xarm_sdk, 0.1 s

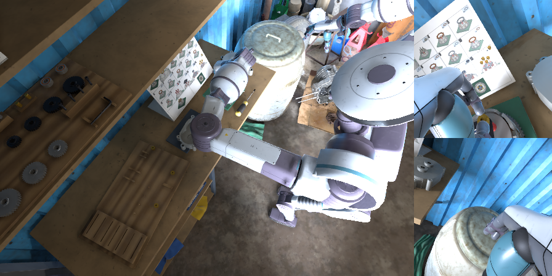R 299 -653 151, 0 0 -100, 94 -35 0, 119, tips 21 -14 152, 30 130 154, 6 130 155. L 691 -252 95, 1 2 -100, -100 -1 -1, 4, tips 25 -39 133, 27 -73 136, 9 -54 83. Base. Camera 324 556 1185, 23 -37 -90, -89 -44 -5
right.set_servo_cartesian([299.1, -653.2, 151.5, -179.9, 0.2, 69.6])
right.set_gripper_position(850)
right.move_thumb(21.3, -13.6, 151.9)
right.move_index(29.9, 129.6, 153.6)
right.move_middle(5.8, 130.3, 154.5)
left.set_servo_cartesian([690.6, -252.1, 95.3, -179.5, 1.0, -89.5])
left.set_gripper_position(29)
left.move_thumb(25.0, -39.0, 133.5)
left.move_index(27.1, -72.8, 135.6)
left.move_middle(8.9, -54.2, 82.5)
base.move(0.0, 0.0, 0.0)

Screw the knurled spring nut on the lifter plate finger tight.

right.set_servo_cartesian([299.2, -653.5, 151.4, -179.8, 0.3, 69.5])
right.move_thumb(21.2, -13.5, 151.9)
left.set_servo_cartesian([691.5, -252.0, 94.2, -179.7, 0.4, -114.5])
left.set_gripper_position(0)
left.move_thumb(24.9, -50.5, 128.4)
left.move_index(28.9, -62.4, 130.9)
left.move_middle(8.9, -54.6, 80.0)
